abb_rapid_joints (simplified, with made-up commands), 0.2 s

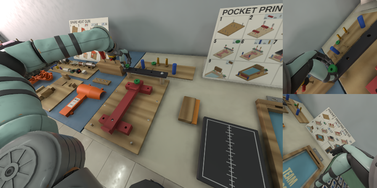R joints 108 91 -62 106 124 -89 51, 539 -272 1085, 0 0 -100, 94 34 0, 81, tips 13 -10 103, 18 89 104, 3 90 105. L joints 112 106 -99 105 102 -61 51, 545 454 946, -2 0 -100, -99 -14 2, 21, tips 14 -22 104, 20 -55 105, 5 -56 105. Torso joints 144. Base. Head 36 35. Camera 200 53 1252, 49 49 -72, 57 -81 -15
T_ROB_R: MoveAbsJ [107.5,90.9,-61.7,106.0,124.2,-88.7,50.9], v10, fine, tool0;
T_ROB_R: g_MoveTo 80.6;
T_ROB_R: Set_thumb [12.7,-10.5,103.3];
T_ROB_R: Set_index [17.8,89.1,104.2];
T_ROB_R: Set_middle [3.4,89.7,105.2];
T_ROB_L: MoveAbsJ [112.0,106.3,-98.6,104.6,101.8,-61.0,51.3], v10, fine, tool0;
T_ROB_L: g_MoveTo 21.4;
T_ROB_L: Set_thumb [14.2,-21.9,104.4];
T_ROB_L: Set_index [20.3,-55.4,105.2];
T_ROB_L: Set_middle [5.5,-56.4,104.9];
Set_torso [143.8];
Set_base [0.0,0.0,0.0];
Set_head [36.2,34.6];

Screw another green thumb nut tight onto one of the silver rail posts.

T_ROB_R: MoveAbsJ [107.6,90.8,-61.7,105.9,124.2,-88.8,50.9], v10, fine, tool0;
T_ROB_R: Set_thumb [12.6,-10.3,103.3];
T_ROB_R: Set_index [17.8,89.0,104.3];
T_ROB_R: Set_middle [3.4,89.6,105.3];
T_ROB_L: MoveAbsJ [108.7,106.3,-97.6,96.0,127.2,-55.0,4.5], v200, fine, tool0;
T_ROB_L: g_MoveTo 6.8;
T_ROB_L: Set_thumb [14.9,-34.3,101.2];
T_ROB_L: Set_index [19.2,-48.4,103.3];
T_ROB_L: Set_middle [5.4,-50.7,103.1];
